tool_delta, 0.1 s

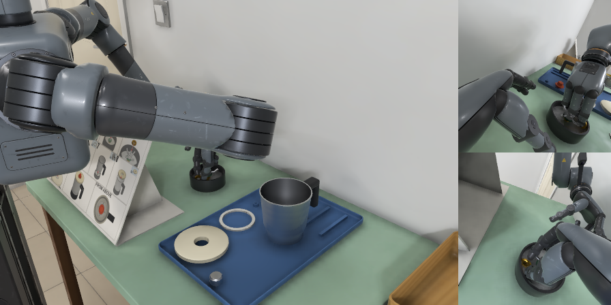R -95 574 1003, -21 97 -10, -40 1 92, 3, tips 17 33 124, 25 59 125, 6 44 75, -13 40 67. L -84 551 1132, 2 55 -83, -100 9 4, 96, tips 17 13 122, 29 -106 123, 6 -107 125, -13 -40 67. Base. Camera 618, -2 45 89, 100 4 0

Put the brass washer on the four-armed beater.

R499500504500500500501t500500500i500501500m500500500r500500500 L500500500t500500500i500500500m500500500r500500500 B500500500
